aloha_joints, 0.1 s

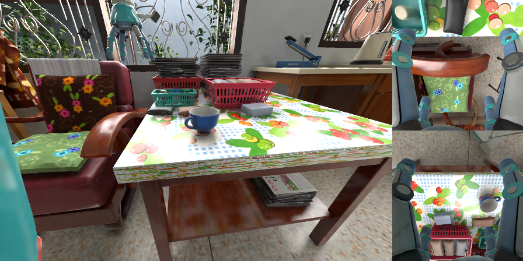R joints 135 34 -77 82 124 -98 -11, 419 5 327, 0 0 -100, 0 100 0, 126, tips 0 -73 123, 72 0 123, 0 72 123, -72 0 123. L joints 43 99 -14 95 104 -104 106, 422 524 205, -1 -3 -100, 0 -100 3, 126, tips 0 73 123, 73 0 123, 0 -73 123, -73 0 123. Torso joints 183. Camera 154 56 178, 71 55 -45, 61 -79 0
[0.756, 1.734, -0.245, 1.664, 1.810, -1.818, 1.858, 1.00, 0.000, 0.073, 0.123, 0.073, 0.000, 0.123, 0.000, -0.073, 0.123, -0.073, 0.000, 0.123, 2.352, 0.599, -1.353, 1.426, 2.165, -1.705, -0.185, 1.00, 0.000, -0.073, 0.123, 0.072, 0.000, 0.123, 0.000, 0.072, 0.123, -0.072, 0.000, 0.123, 0.183]

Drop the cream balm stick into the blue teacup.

[0.840, 1.730, -0.344, 1.656, 1.803, -1.804, 1.852, 1.00, 0.000, 0.073, 0.123, 0.073, 0.000, 0.123, 0.000, -0.073, 0.123, -0.073, 0.000, 0.123, 2.348, 0.599, -1.354, 1.428, 2.164, -1.703, -0.185, 1.00, 0.000, -0.073, 0.123, 0.072, 0.000, 0.123, 0.000, 0.072, 0.123, -0.072, 0.000, 0.123, 0.185]
